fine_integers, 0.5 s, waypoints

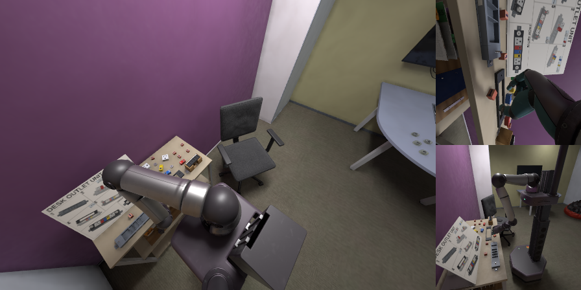R 440 90 837, 33 -64 -69, 89 46 0, 25, tips 15 19 124, 15 74 126, 6 43 74, -10 41 66, -22 39 59. Base. Camera -10 98 1775, 39 -46 -80, -77 -64 0
44023,9003,83653,12476,20463,-5336,2486,1491,1901,12447,1492,7440,12575,586,4333,7402,-1004,4065,6563,-2156,3909,5946,0,0,0

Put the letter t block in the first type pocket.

43976,9039,81285,11521,20270,-5369,2367,1479,1913,12447,1477,7406,12574,577,4354,7436,-1009,4063,6490,-2148,3925,5948,-12,7,-1
